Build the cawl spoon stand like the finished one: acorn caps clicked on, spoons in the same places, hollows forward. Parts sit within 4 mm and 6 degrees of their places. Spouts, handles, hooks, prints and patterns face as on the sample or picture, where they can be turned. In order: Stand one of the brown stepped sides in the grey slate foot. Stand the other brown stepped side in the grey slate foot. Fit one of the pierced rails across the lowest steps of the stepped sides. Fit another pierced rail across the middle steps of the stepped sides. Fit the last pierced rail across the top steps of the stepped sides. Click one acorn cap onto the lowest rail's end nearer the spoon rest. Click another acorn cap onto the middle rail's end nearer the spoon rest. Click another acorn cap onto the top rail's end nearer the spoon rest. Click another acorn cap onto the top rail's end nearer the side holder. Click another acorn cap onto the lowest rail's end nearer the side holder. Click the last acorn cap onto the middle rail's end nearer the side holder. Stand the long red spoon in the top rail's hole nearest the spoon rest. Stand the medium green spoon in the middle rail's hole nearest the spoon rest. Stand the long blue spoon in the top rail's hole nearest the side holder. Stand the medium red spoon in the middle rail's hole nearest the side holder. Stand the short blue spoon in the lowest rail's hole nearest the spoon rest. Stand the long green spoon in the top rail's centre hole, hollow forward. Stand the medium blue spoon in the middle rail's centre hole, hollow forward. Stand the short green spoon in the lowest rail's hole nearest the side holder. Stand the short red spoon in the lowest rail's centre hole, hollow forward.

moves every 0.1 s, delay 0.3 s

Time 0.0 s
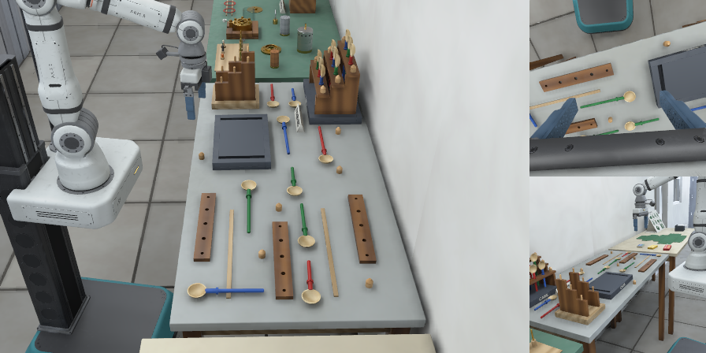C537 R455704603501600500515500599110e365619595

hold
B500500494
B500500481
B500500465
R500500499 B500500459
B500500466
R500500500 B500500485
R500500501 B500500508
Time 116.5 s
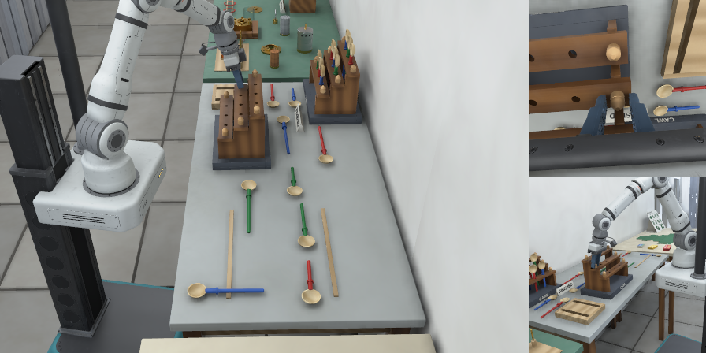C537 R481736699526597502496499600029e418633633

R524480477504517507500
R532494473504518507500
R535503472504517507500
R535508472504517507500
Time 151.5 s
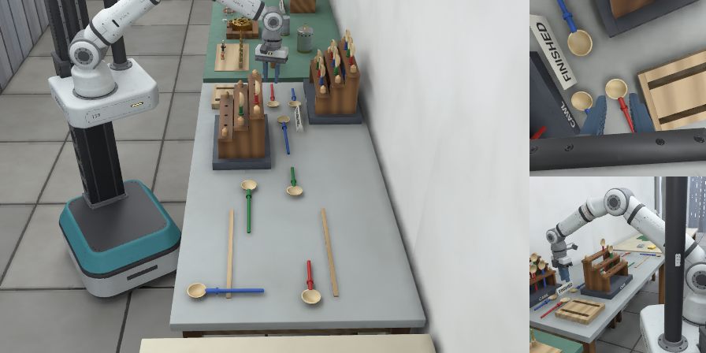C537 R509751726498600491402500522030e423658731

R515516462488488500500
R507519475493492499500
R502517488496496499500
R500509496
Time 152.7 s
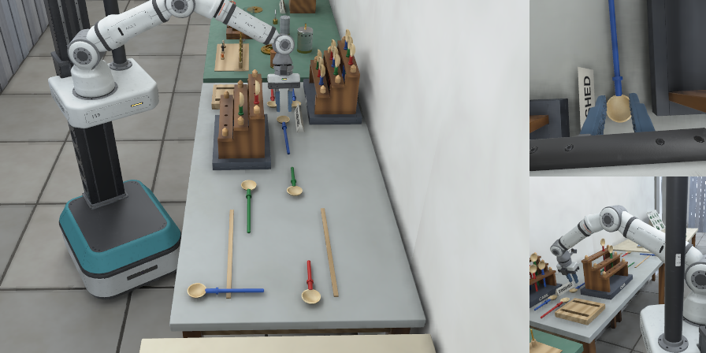C537 R519766699503593464400501493030e432673725

R501516494
R500509497
hold
hold
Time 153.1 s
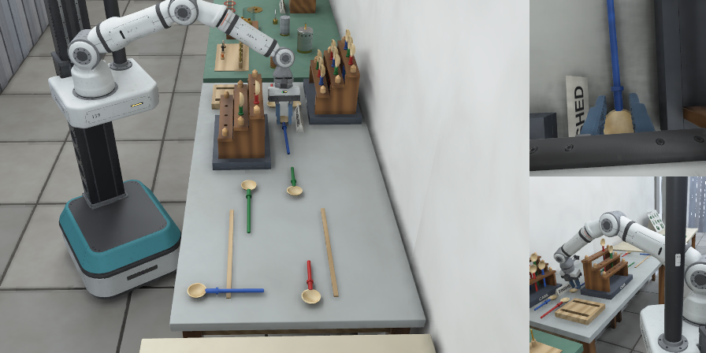C537 R519776695503593464400501493030e435679723

R500499500500500500470
hold
hold
hold
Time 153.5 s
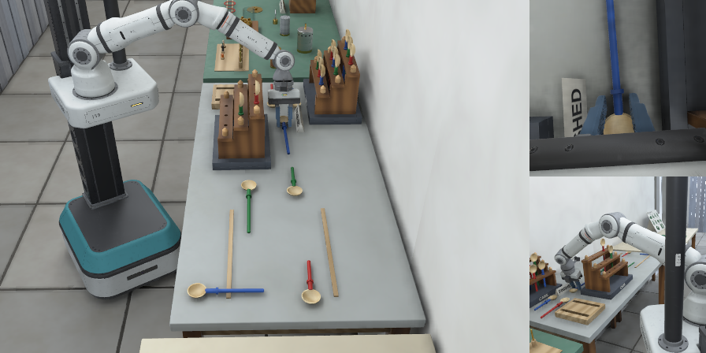C537 R519777695503593464400501493030e435680723

hold
hold
R500498500
R500489501502500500500
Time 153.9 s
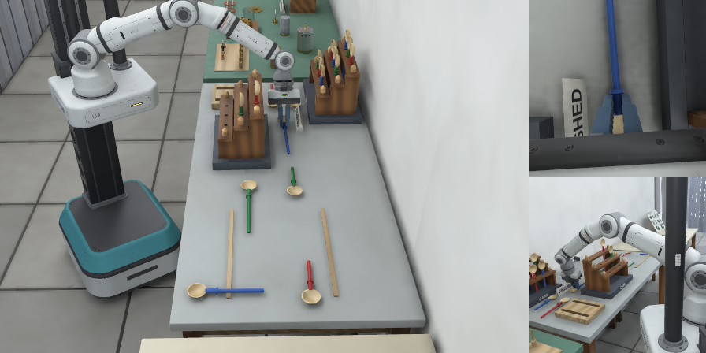C537 R519777695503593464400501493011e435680723

R501479502504502499500
R504472504508504497500
R508470507512506496500
R512468509514508495500
R513468511515509495500
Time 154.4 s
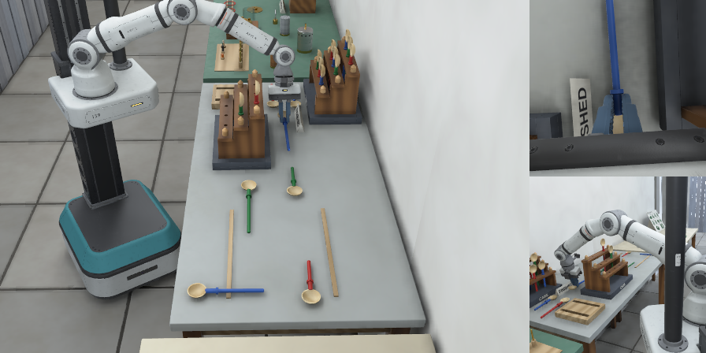C537 R520771695504595468400502495011e434677722

R512466511516509494500
R509465509515509493500
R506464508515509492500
R503463507514509492500
